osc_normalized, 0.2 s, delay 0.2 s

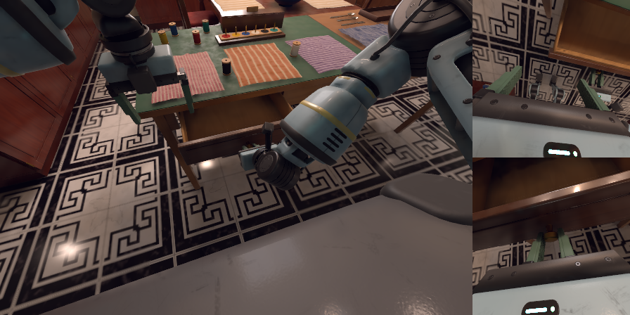R 523 -159 690, 78 -1 -62, -1 -100 0, 25. L 548 54 883, 0 0 -100, 0 -100 0, 110. Base. Camera 230 -21 1129, 52 -16 -84, -30 -96 0

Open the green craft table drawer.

[-0.030, -0.001, 0.000, -0.006, 0.028, 0.003, 0.98, 0.000, 0.000, 0.000, 0.000, 0.000, 0.000, -1.00, 0.000, 0.000, 0.000]
